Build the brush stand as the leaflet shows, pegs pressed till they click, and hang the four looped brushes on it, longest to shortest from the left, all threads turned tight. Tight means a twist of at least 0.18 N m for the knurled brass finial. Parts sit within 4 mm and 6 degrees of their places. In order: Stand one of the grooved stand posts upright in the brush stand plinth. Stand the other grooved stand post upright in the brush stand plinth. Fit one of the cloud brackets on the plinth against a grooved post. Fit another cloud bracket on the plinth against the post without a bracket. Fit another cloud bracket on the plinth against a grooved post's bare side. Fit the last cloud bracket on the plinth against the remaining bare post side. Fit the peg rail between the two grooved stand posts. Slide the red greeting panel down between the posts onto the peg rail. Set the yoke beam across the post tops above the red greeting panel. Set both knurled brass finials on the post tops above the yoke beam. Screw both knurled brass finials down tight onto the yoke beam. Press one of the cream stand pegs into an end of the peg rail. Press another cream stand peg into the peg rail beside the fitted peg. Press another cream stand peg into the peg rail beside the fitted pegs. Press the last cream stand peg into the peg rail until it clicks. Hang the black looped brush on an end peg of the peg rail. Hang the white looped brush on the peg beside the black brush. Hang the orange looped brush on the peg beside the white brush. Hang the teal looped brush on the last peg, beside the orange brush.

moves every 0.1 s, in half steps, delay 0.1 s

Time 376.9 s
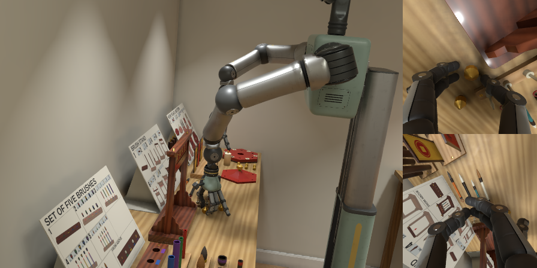C514 R522624708483598502586516452000t500493645i523501646m500507647r477594636e577523759 L521678644500600500434500575038t500528644i523473647m500473646r477402633e529554590

L499504498
L502506499r500496496e507516502
L504506499e509520496
L503508497e508516499
L501498497e501500504
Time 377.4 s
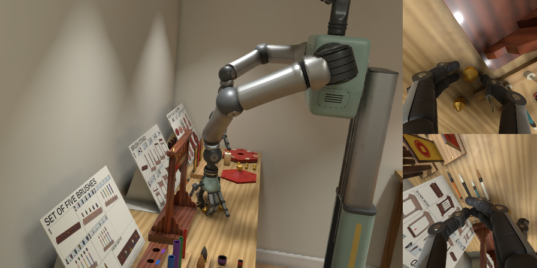C514 R522624708483598502586516452000t500493645i523501646m500507647r477594636e577523759 L521679645500600500434500575037t500528644i523473646m500473646r477402633e530557590

Lr500496496
hold
hold
hold
Lr500496496
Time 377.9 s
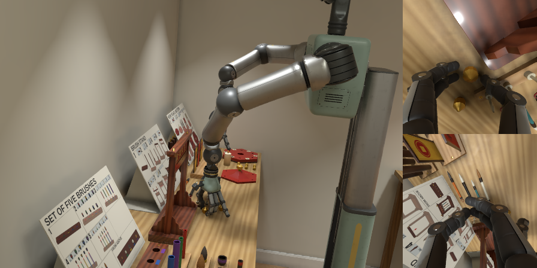C514 R522624708483598502586516452000t500493645i523501646m500507647r477594636e577523759 L521679645500600500434500575038t500528644i523473646m500473646r477403634e530557590

Li500501500m500501500r500495495
L503500497t500496500i500504500m500504500
Li500505500
L501502497m500504500
Lt500496500i500505500m500504500
Lt500496500m500504500
Li500505500m500504500
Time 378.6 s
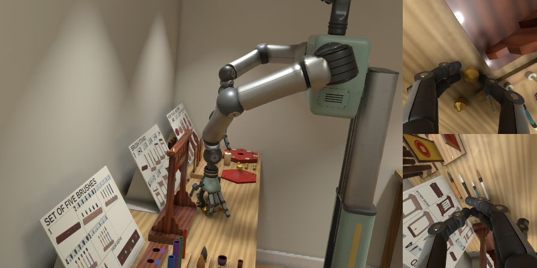C514 R523624708483598502586516452000t500493645i523501646m500507647r477594636e577523759 L521679644500600500434500575029t500524644i523477646m500477646r477402633e530557590

Lt500496500i500505500m500504500
Lt500496500m500504500
Li500504500m500504500
Lt500496500i500504500m500504500
Lt500496500i500504500m500504500
Lt500501500i500504500m500504500
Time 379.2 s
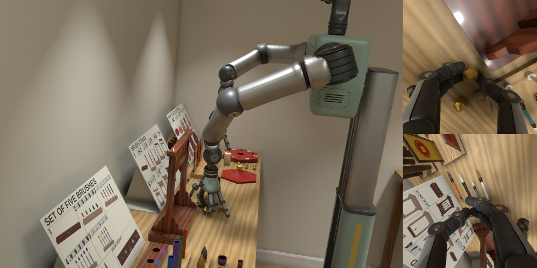C514 R522624708483598502586516452000t500493645i523501646m500507647r477594636e577523759 L521679644500600500434500575020t500520645i523483646m500482646r477402633e530557590

Li500504500m500499500
Li500504500m500499500
L501500497i500505500
R498486488502486499500 L501488497t500499500i500501500m500501500
R493468475506470498500 L501472497t500493498i500504499m500505499r500497498
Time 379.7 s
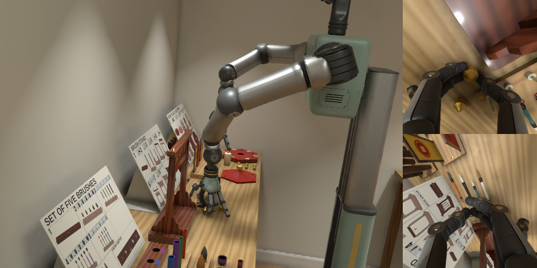C514 R522624708483598502586516452000t500493645i523501646m500507647r477594636e577523759 L521679644500600500434500575020t500520645i523487647m500482646r477402633e530557590

R486448458507452497500 L501452497t500490497i500505497m500507498r500501501
R483434444509436495500 L502436495500498500500r500505504
R482428441511430494500 L506418487500484500500t500491497i500506497m500507498r500507506
R482428441511428494500e447430451 L507406474500466500500t500490496i500507497m500508497r500507505
R482428441511428494500e453414449 L510392464500450500500t500489496m500509497r500505504
